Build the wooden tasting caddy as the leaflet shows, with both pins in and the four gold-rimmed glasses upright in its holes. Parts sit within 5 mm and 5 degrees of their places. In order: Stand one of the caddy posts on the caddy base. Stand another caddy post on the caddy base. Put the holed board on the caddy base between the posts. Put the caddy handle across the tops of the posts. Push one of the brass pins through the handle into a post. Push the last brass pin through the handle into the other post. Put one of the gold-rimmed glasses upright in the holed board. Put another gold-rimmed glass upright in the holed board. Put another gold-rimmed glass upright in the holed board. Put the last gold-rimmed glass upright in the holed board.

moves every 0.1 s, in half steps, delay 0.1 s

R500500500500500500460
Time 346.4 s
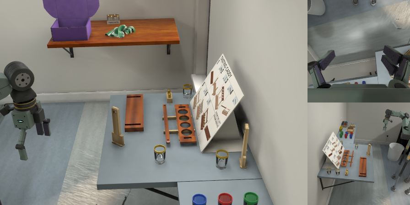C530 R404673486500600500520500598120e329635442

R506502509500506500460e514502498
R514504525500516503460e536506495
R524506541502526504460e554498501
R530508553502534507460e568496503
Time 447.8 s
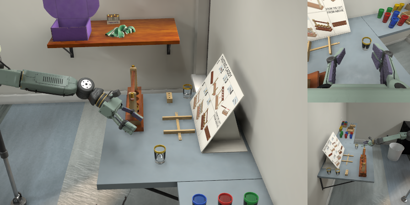C530 R482703559581552474470500405075e346649574

R553508442500490500500
R545504454500492500500
R529506472
R515504486
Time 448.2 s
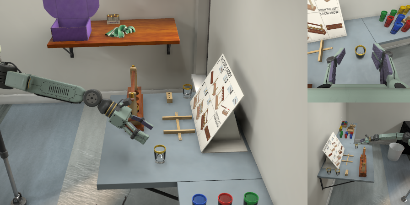C530 R491704548583552480477500403075e353657576

R507502498500500500500
hold
hold
hold
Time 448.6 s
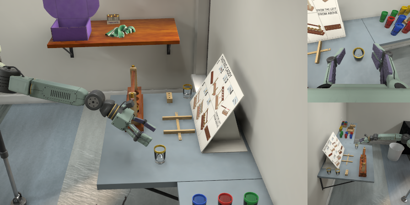C530 R493705547583552481477500403075e354658576

R503504500500500500492
R512524497
R524544495
R529554494
R526544495500500500494
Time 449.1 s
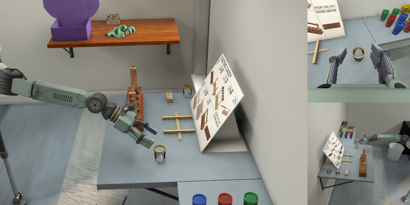C530 R496710546583553481477500403067e359665579

R519536494
R515528496
R508518499
hold
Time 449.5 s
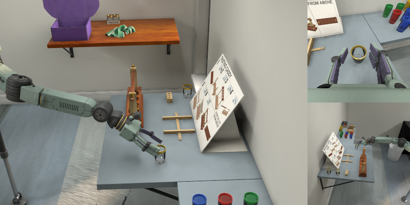C530 R500717545583553481477500403060e363672582

hold
R500498500500500500480
hold
hold
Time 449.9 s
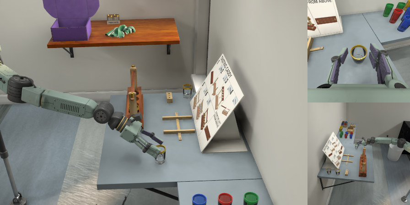C530 R500718545583553481477500403057e363672582

hold
hold
hold
R500496500500500500493
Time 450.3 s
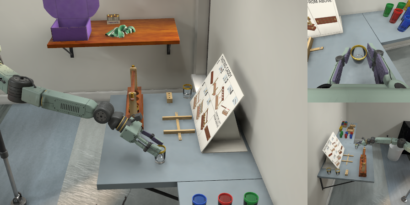C530 R500718545583553481477500403045e363672582

R500478500500500500504
R501456498
R501438498
R500438500
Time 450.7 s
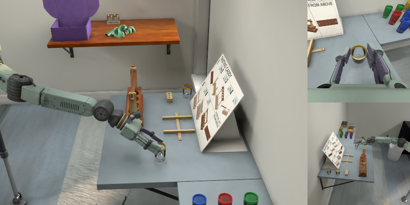C530 R500712545583553481477500403045e363668582

R500458500
hold
hold
hold
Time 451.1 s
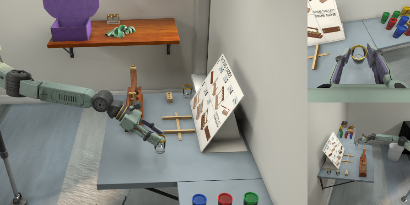C530 R500705545583553481477500403045e363666582

R481490516498500499500
R459482534497502498500
R436478552e434404471
R424478565498502499500e426416472
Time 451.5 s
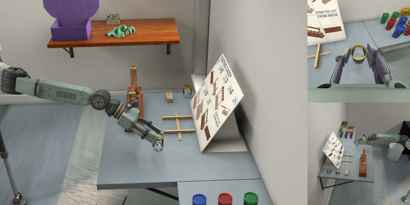C530 R495703549583551479476499403045e354654578

R417478570498504499500e418440469
R416476575498504496500e420466467
R420474577498506496500
R426476579496506495500
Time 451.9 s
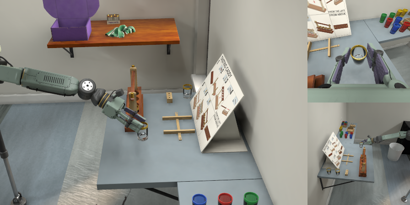C530 R478698564584549476473498404045e338645571

R432480581493510492500
R437484588490512490500e472508487
R445486594487514488500e500508497
R448488599482518487500e524508505
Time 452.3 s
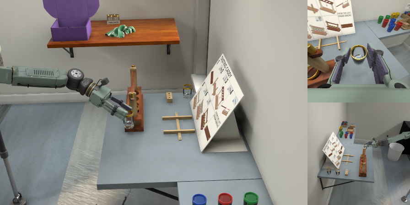C530 R464695581584543467466494406045e332646568

R456494599482520487500e551512516
R459496604481520486500e571512526
R465500606482520487500e592510541
R473504607481520488500e607500560
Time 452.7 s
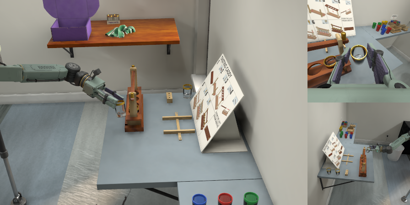C530 R455694601582530452454486413045e344648573

R488510606486516492500e612502574
R503514607489512494500e608516579
R514520598e592518577
R521522588496502499500e577498580
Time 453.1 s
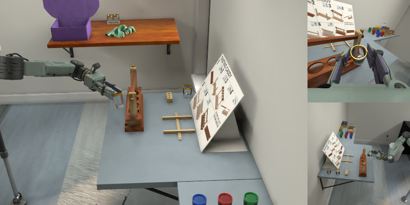C530 R453696623578521441444482419045e366650588

R521516566498500499500e554482571
R517512550e539488554
R511508528
R505504514
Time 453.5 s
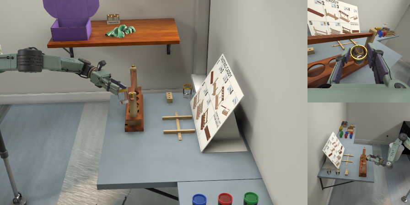C530 R457699636578520441444481420045e374648599

hold
hold
hold
R514502501
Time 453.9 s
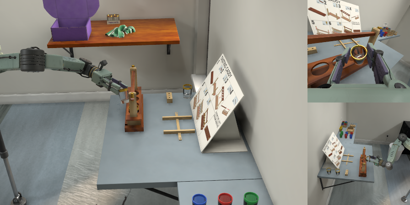C530 R458700636578520441444481419045e375648599

R529504502503500500500
R539504502504500501500
R540502497509500502500
R534500498512498501500
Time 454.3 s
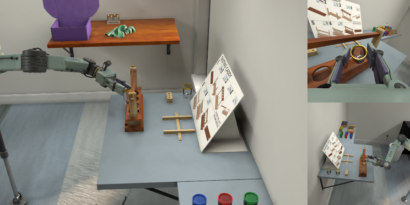C530 R465700636578522441444484419045e376650600

R524504495516498502500
R513510492518498506500
R507514490520500507500
R506516489520500510500
